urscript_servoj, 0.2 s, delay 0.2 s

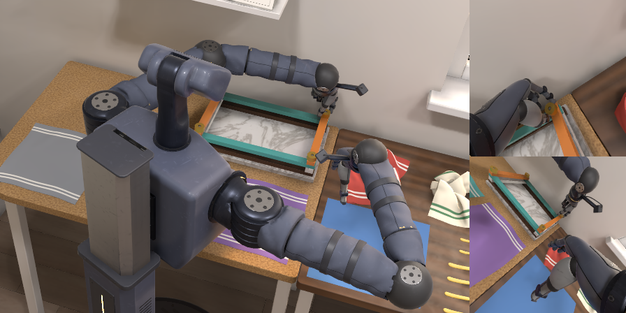R joints 92 83 -78 133 -87 63 -170, 405 -245 932, 0 0 -100, 74 67 0, 96, tips 15 -12 123, 21 106 124, 4 106 125, -13 107 122, -28 104 102. L joints 94 -2 -98 57 61 -81 85, 682 -29 869, 0 0 -100, -92 -39 0, 3, tips 0 -34 124, 29 -60 126, 7 -45 70, -10 -41 62, -22 -41 56. Torso joints 565. Base. Camera -755 -732 2144, 59 42 -69, 63 -77 8
servoj([1.6027, 1.4462, -1.3645, 2.3218, -1.5108, 1.1044, -2.9651]) # right
rq_move(0) # right
set_thumb([0.015, -0.012, 0.123]) # right
set_index([0.021, 0.106, 0.124]) # right
set_middle([0.004, 0.106, 0.125]) # right
set_ring([-0.013, 0.107, 0.122]) # right
set_little([-0.028, 0.104, 0.102]) # right
servoj([1.6403, -0.0272, -1.7052, 0.9933, 1.0579, -1.4144, 1.4897]) # left
rq_move(246) # left
set_thumb([0.000, -0.034, 0.124]) # left
set_index([0.029, -0.060, 0.126]) # left
set_middle([0.007, -0.045, 0.070]) # left
set_ring([-0.010, -0.041, 0.062]) # left
set_little([-0.022, -0.041, 0.056]) # left
set_torso([0.565])
set_base([0.000, 0.000, 0.0000])

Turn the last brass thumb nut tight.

servoj([1.6385, -0.0268, -1.7058, 0.9922, 1.0576, -1.4126, 1.4883]) # left
rq_move(215) # left
set_thumb([0.009, -0.025, 0.124]) # left
set_index([0.021, -0.069, 0.125]) # left
set_middle([0.007, -0.045, 0.069]) # left
set_ring([-0.010, -0.041, 0.061]) # left
set_base([0.000, 0.000, 0.0001])
